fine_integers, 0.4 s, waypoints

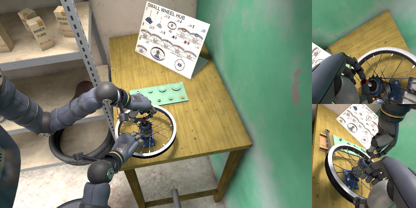R 404 164 116, 18 29 -94, 50 79 34, 40, tips 15 20 124, 21 75 125, 4 74 126, -12 75 122, -27 77 109. L 476 266 135, 0 -2 -100, -97 -25 1, 3, tips 19 -33 106, 20 -58 108, 7 -45 63, -10 -43 56, -22 -42 51. Base. Camera 475 -289 897, 6 63 -77, 98 -17 -6
40361,16434,11553,8340,28867,5084,3984,1483,1959,12400,2090,7461,12528,393,7425,12554,-1240,7503,12151,-2713,7692,10905,47553,26557,13479,24765,-19118,125,328,1852,-3333,10606,1966,-5849,10833,658,-4472,6287,-1003,-4314,5584,-2176,-4178,5116,0,0,0

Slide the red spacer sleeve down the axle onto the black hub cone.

40404,16474,11522,8342,28870,5077,4033,1487,1868,12434,2087,7483,12522,396,7403,12520,-1231,7441,12147,-2707,7712,10904,47585,26558,12671,24766,-19126,97,0,1887,-4098,10167,2051,-4888,10325,658,-4474,6279,-1016,-4343,5561,-2108,-4093,5193,1,3,1
